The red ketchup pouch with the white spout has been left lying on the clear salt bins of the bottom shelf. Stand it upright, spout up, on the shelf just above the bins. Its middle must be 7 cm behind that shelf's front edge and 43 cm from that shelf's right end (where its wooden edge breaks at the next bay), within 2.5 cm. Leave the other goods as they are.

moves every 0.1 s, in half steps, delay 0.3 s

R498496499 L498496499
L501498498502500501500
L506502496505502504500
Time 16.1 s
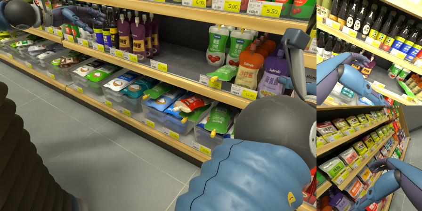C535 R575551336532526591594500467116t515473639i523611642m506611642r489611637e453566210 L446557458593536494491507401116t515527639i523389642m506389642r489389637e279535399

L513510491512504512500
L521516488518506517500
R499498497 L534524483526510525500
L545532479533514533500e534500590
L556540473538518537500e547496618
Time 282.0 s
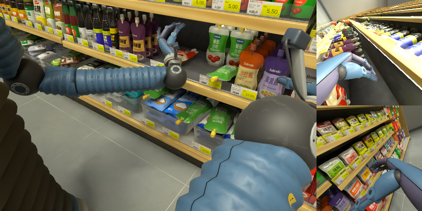C535 R575551336532526591594500467116t515473639i523611642m506611642r489611637e452567210 L523566477554453570580503440000t515463644i522453639m506453640r485353625e396581407

L499510511489502510500t500514501i501487503m500487502r504571503
L498514514485502513500t500513500i501488501m500488501r501523495
L498516514483500512500t500512500i500489500m500489500r500497498
L500516515483500512500t500512500i500490500m500489500r500491500
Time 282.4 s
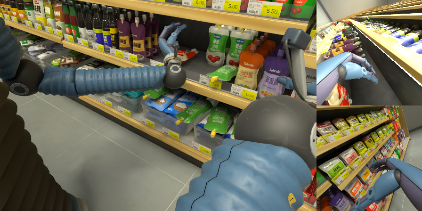C535 R575551336532526591594500467116t515473639i523611642m506611642r489611637e452567210 L523568478557459572579504439016t515473644i523442642m506443642r490434639e395582406

L501516516485502513500t500512499i500490500m500489500r500490499
L499516517485502513500t500511499i500490500m500490500r500489500
L500516515483500512500t500511499i500489500m500490500r500489500
L500514515483500512500t500511498i500489500m500490500r500489500
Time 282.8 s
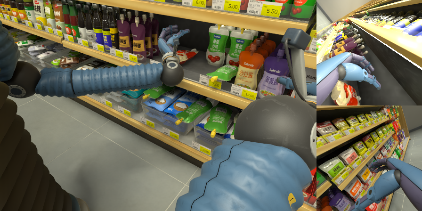C535 R575551336532526591594500467116t515473639i523611642m506611642r489611637e452567210 L523573482560473575579504438046t515489644i523429642m506428642r490428638e393582404

L501512516483500512500t500511498i500489500m500489500r500490500e498498504
L501514516485502513500t500511498i500489500m500489500r500490500e497494521
L503514517485502513500t500510501i500489500m500489500r500490500e498496519
L501514516484500515500t500510500i500490500m500489500r500489500e502498510
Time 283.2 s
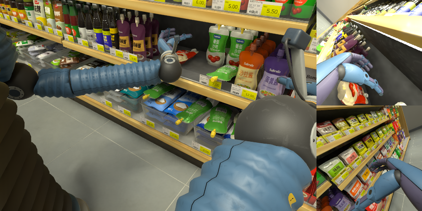C535 R575551336532526591594500467116t515473639i523611642m506611642r489611637e452567210 L524578486562488577578504438073t515502642i523414642m506415642r489413637e392583404

L503512517484500515500t500512499i500490500m500489500r500489500e503496517
L503510517485500513500t500512497i500490500m500490500r500489500e505494518
L503510517485500513500t501511497i500489500m500490500r500490500
L505510518485500513500t501508497m500493500r500493500
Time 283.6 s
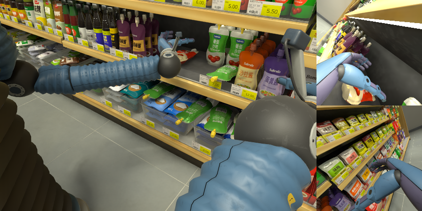C535 R575551336532526591594500467116t515473639i523611642m506611642r489611637e452567210 L524582489563503577577505437100t515515642i523400642m506400642r489399638e392582407

L506510516485500513500
L506510516485500513500
L505510518485500513500m500499500
L505510518485500513500
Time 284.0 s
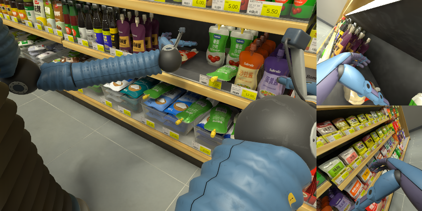C535 R575551336532526591594500467116t515473639i523611642m506611642r489611637e452567210 L526587493562519576577505436116t515527639i523390642m506390642r489389638e394581408

L506508516487500514500
L508506517487500514500
L507506519487500514500
L507508519487500514500
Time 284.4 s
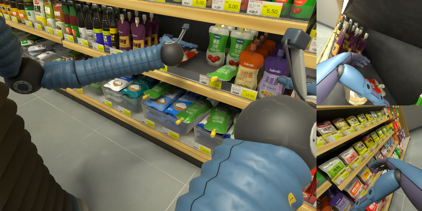C535 R575551336532526591594500467116t515473639i523611642m506611642r489611637e452567210 L527590497560531574576506435116t515527639i523390642m506389642r489389638e397581409

L507508519487500514500
L510506518486500511500e531496494
L510508518486500511500e534496493
L508508517487500514500
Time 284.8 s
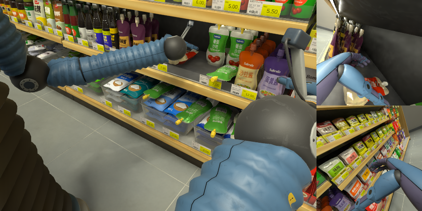C535 R575551336532526591594500467116t515473639i523611642m506611642r489611637e452567210 L529593501556544570575507435116t515527639i523390642m506389642r489389638e401580410

L508506517487500514500
L510508518487500514500
L510508518487500514500
L510506518487500514500
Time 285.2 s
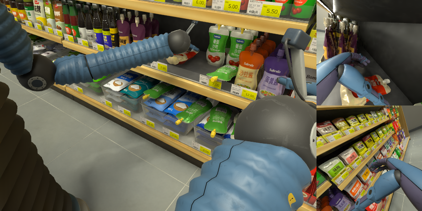C535 R575551336532526591594500467116t515473639i523611642m506611642r489611637e452567210 L530596504552556565575508434116t515527639i523390642m506389642r489389638e407579410

L506506516489500510500
L504502511492500507500
L502498505496500505500
hold
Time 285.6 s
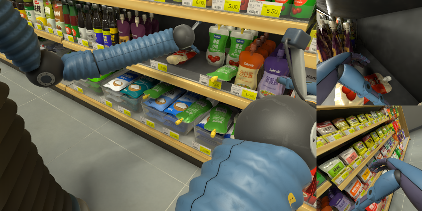C535 R575551336532526591594500467116t515473639i523611642m506611642r489611637e452567210 L532599508546566559574508433116t515527639i523390642m506389642r489389638e413577412

hold
L498496499
hold
hold
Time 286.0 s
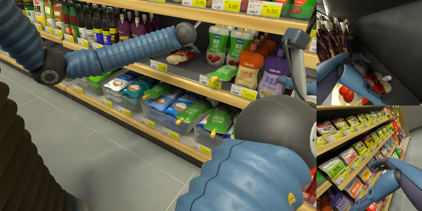C535 R575551336532526591594500467116t515473639i523611642m506611642r489611637e452567210 L532600509545568558574509433116t515527639i523390642m506389642r489389638e414576413

L502498501497498501500t500498501i500501500m500502500r500501500
L503502503494498504500t500495502i500505500m500505500r500504500
L506506505490498508500
L506510507486498511500t499496502i500504500m500505500r500504500
L507514508482496510500t499496501i500504500m500505500r500504500
L507512508482496510500t500495501i500504500m500505500r500504500
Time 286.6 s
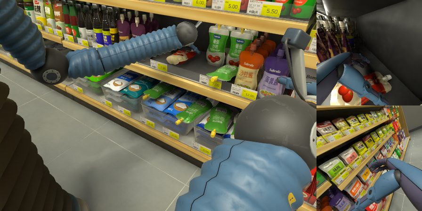C535 R575551336532526591594500467116t515473639i523611642m506611642r489611637e452567210 L533602509541573555574508434114t516523640i523394642m506394642r489393638e417575413

L506508505488498508500t500495500i500504500m500505500r500504500
L505504504493498506500t500496500i500504500m500505500r500504500
Lt500497500i500505500m500505500r500504500
L500496500497500501500t500497502i500505500m500505500r500504500
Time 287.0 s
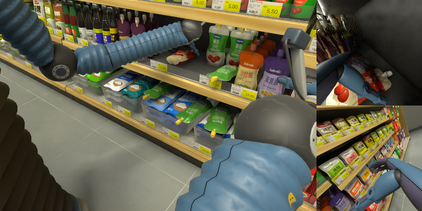C535 R575551336532526591594500467116t515473639i523611642m506611642r489611637e452567210 L534605511536580548575506434103t515517642i523399642m506399642r489397638e424572414

Lt500497502i500505500m500505500r500505500
Lt500498501i500505500m500505500r500505500
Lt500499499i500505500m500505500r500505500
Lt500499501i500505500m500505500r500505500
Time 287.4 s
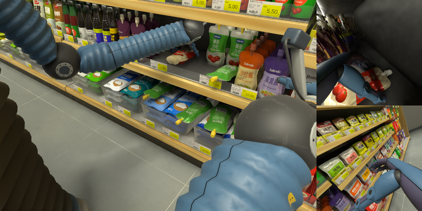C535 R575551336532526591594500467116t515473639i523611642m506611642r489611637e452567210 L535606511534582546575505435093t515513643i523405642m506406642r490403638e425572414

Lt500495499i500505500m500505500r500505500
Li500505500m500505500r500505500
Lt500494498i500505500m500505500r500505500
Lt500495499i500505500m500505500r500505500
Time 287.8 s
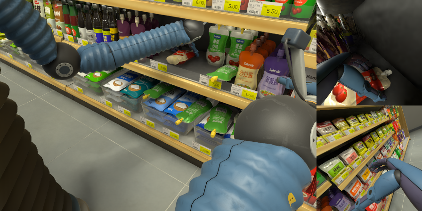C535 R575551336532526591594500467116t515473639i523611642m506611642r489611637e452567210 L535606511534582546575505435085t515512644i523411642m506412642r490409638e425572414

Li500505500m500505500r500505500
Lt500496501i500505500m500505500r500505500
Lt499495501i500505500m500505500r500505500
Li500505500m500505500r500505500
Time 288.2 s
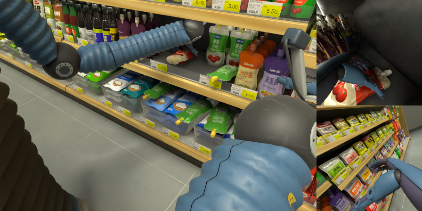C535 R575551336532526591594500467116t515473639i523611642m506611642r489611637e452567210 L535606511534582546575505435073t516505642i523418642m506418642r490416638e425572414

Lt500495501i500505500m500506500r500505500
Lt500495501i500505500r500505500
Lt500495501i500505500m500506499r500505500
Lt500495501i500505500m500506499r500505500
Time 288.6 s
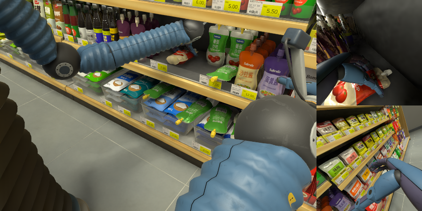C535 R575551336532526591594500467116t515473639i523611642m506611642r489611637e452567210 L535606511534582546575505435064t515502642i523424642m506423643r490422638e425572414

Lt500495501i500506500m500506499r500505500
Lt500499500i500506499m500506499r500505500
Li500506500m500506500r500505500
Li500506500m500506500r500505500
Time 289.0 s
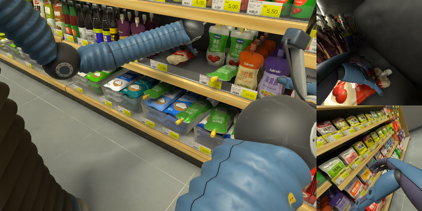C535 R575551336532526591594500467116t515473639i523611642m506611642r489611637e452567210 L535606511534582546575505435057t515500643i523429643m506427643r490429638e425572414

Lt500499500i500506500m500506499r500506500
Lt500499500i500507499m500507499r500506500
Li499507499m500507499r500506500
Lt500499500i499507499m500506499r500506499
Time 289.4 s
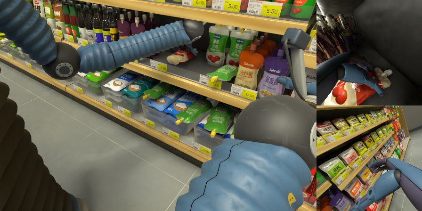C535 R575551336532526591594500467116t515473639i523611642m506611642r489611637e452567210 L535606511534582546575505435053t515501643i524434643m506432643r490435638e425572414

Lt500499500i499507499m500507499r500506499
Li500507499r500506499
Lt500499500m500506499r500506500
Lt500499500i500506499m500506499r500506500
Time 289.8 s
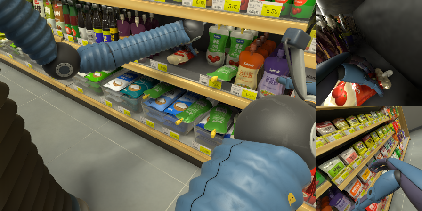C535 R575551336532526591594500467116t515473639i523611642m506611642r489611637e452567210 L535606511534582546575505435049t515502642i523439643m506437643r490440638e425572414

Lt500499500i499507499m500506499r500506499
Lt500499500m500507499r500507499
Lt500499500i499507499m500507499r500507499
Lt500499500i499507499m500507499r500506499
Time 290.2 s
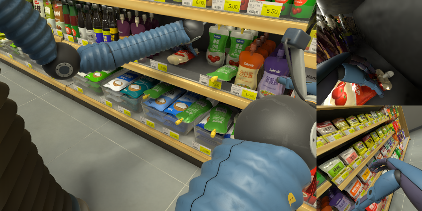C535 R575551336532526591594500467116t515473639i523611642m506611642r489611637e452567210 L535606511534582546575505434047t515504642i524443643m506442643r490445638e425572414

Lt500499500m500507499r500507499
Lt501500500i499507499m500507499r500507499
Li500507499m500507499r500504499
Lt500499500i500507499m500507499r500501499
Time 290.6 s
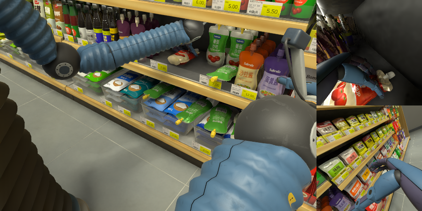C535 R575551336532526591594500467116t515473639i523611642m506611642r489611637e452567210 L535606511534582546575505434043t514506642i523448643m506447643r490450638e425572414

Lt500499500i499507499m500507498
Li499508499m500508498
Lt500492502i498505497m500504497r500503499
Lt500485504i497507496m500505497r500504498
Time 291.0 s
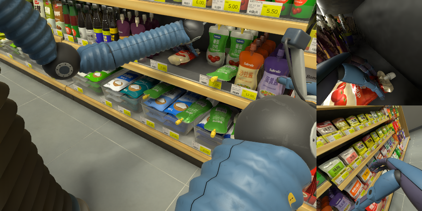C535 R575551336532526591594500467116t515473639i523611642m506611642r489611637e452567210 L535606511534582546575505434041t515509641i524453643m506452644r489451639e425572414

Lt500479505i497509495m500506496
Lr501504498
Lt501483503i498509496m499506497
Lt501484503i498508497m499506498
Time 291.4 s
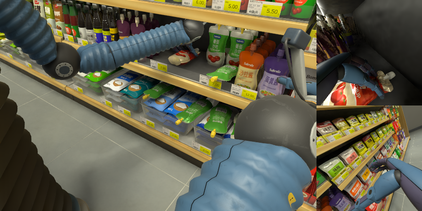C535 R575551336532526591594500467116t515473639i523611642m506611642r489611637e452567210 L535606511534582546575505434032t514503643i522457642m506455642r489452638e425572414

Li498508497m499506498r500502499
Lt501485502m500507498
Lt501485502i497507497
Lt501485502
